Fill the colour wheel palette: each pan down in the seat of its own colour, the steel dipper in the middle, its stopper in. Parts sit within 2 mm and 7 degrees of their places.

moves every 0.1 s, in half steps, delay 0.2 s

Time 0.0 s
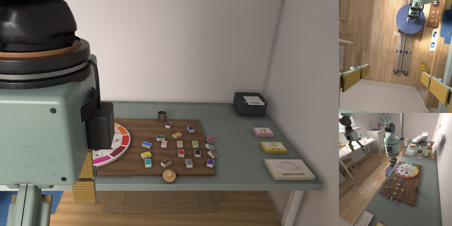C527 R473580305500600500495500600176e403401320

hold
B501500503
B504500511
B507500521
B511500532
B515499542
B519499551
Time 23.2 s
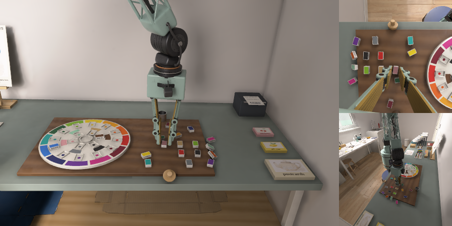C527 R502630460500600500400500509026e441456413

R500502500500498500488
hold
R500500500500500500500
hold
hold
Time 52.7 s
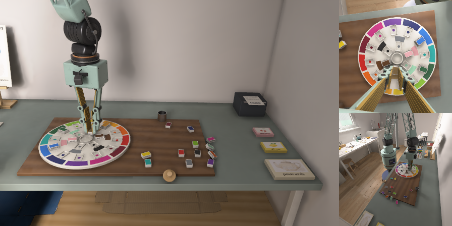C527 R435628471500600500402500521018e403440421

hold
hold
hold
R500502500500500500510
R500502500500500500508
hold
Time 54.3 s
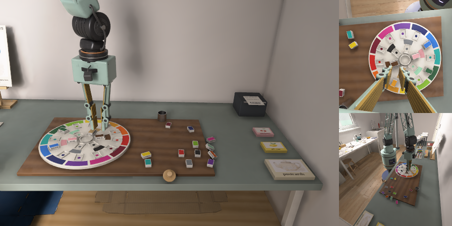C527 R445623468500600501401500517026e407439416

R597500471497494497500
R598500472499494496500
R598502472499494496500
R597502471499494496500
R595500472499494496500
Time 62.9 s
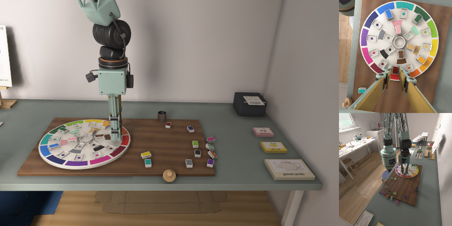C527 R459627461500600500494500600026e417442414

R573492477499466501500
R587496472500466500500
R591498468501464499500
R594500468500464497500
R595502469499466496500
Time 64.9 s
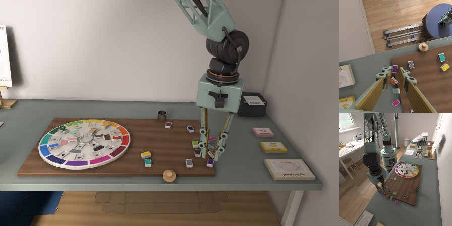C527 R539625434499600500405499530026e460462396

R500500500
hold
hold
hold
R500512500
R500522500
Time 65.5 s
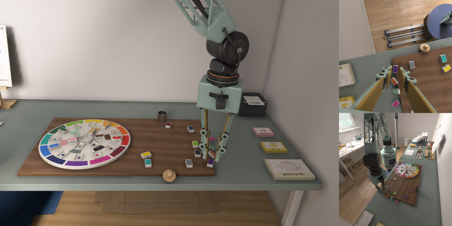C527 R540626434500600500404500529026e460463396

R501524501
R499518501
R500512500
R500508500
hold
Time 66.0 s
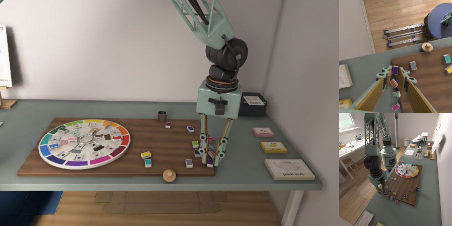C527 R540631434500600500404499529026e462465397

hold
R500498500499500499488
hold
R500500500500500500500
hold
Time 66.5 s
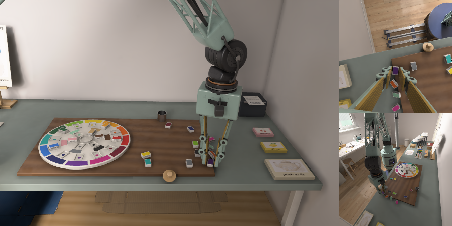C527 R540631434500600500404500529026e462465398

hold
hold
R500500500500500500494
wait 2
R500484500
R496468501500498500500
R477464500500496500500
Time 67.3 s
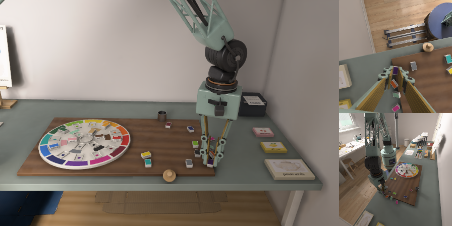C527 R540631434500600500404500529018e462465398

R458474499500492500500
R429482499500490500500
R407490498499492501500
R395496498499492501500
R390498498499490504500
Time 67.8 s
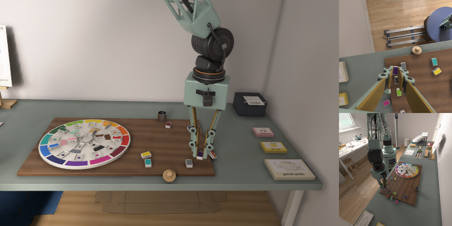C527 R528624434501600500403501523018e454457396

R388500497500490506500
R390500498500492506500
R390500498499492504500
R390500498499492504500
R390500498500492506500
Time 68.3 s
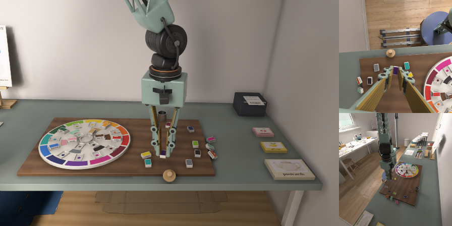C527 R498624434502600500401502515018e438446396

R390498498500490506500
R390500498500490506500
R390500498499492504500
R390500498499492504500
R390500498500490506500
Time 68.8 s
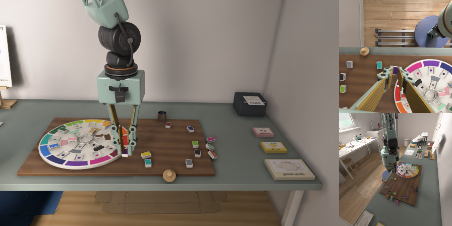C527 R468624433502600500400502507018e422437397

R398502498500490506500
R410504498500492506500
R429504499500492506500
R446504499501492504500
R465506501
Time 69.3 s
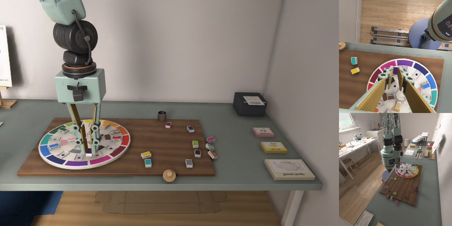C527 R443624433502600500400502499018e407432399

R479506501500498503500
R492504500499498504500
hold
R501500501
hold
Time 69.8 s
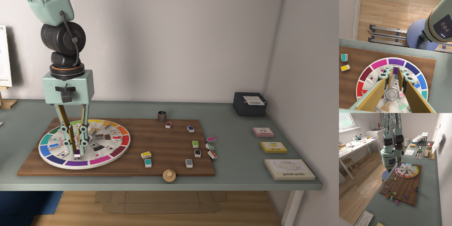C527 R434625432501600500400501494018e404431400

hold
hold
R499506499
R499510499
R500512500
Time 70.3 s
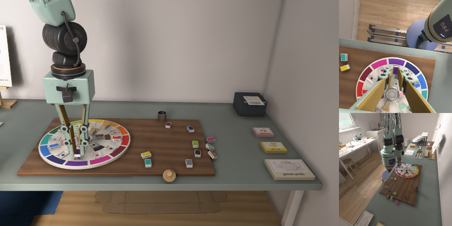C527 R434625433500600500400500495018e404431400

R500510500
R500510500
R500508500501500499500
hold
R500502500
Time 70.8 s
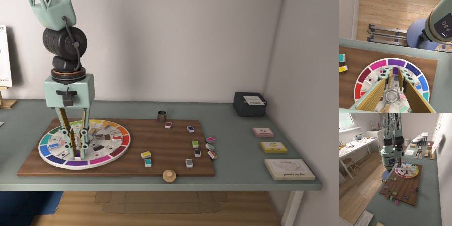C527 R434628432500600500400500495018e406433402

hold
hold
R500500500
hold
hold
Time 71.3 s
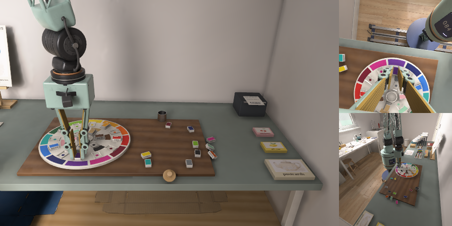C527 R434628432500600500400501495018e406433402

hold
R500500500500500500510
R500500500500500500508
hold
hold
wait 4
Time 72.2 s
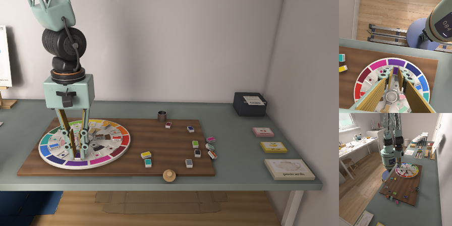C527 R434628432500600500400500495018e406433402

R500496500
R500486500
R508478500
R525478500
R548484501
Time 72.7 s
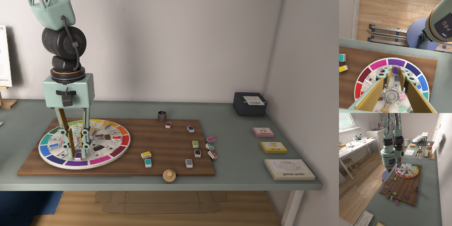C527 R434627432500600500400500494026e405432401

R574490501
R592496500
R602500499499498499500
R605500499
R606500500
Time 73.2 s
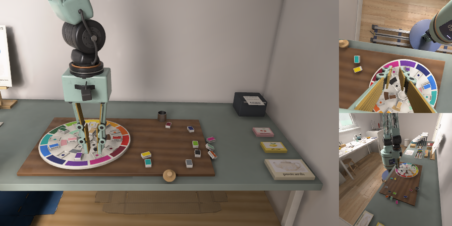C527 R449623433499600500400499494026e411432397

R606500500
R603500500
R605500499
R606502500499498496500
R606502500
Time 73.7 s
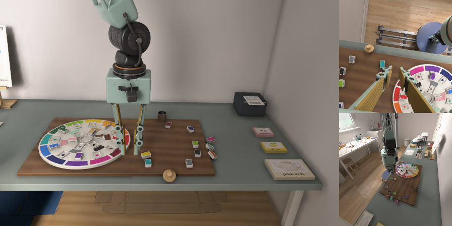C527 R477623433498600500400498493026e426439396

R605502502
R602500499
R595504500
R581508500
R564510503500498494500
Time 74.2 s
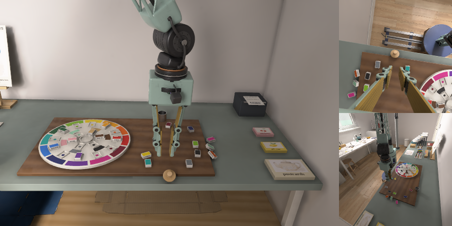C527 R505623433498600500400498493026e441447395

R545512501
R531512501
R516510502501500496500
R507506502
hold
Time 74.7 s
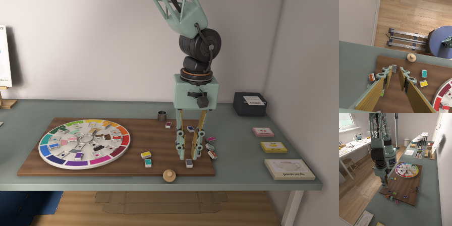C527 R521625433499600499400499492026e450454396

hold
hold
R499510501
R499522501
R500524500
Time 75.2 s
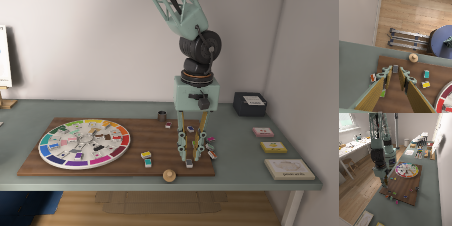C527 R522626433500600500400500492026e451454396

R500518500
R500512500
R500508500
hold
R500500500500500500488
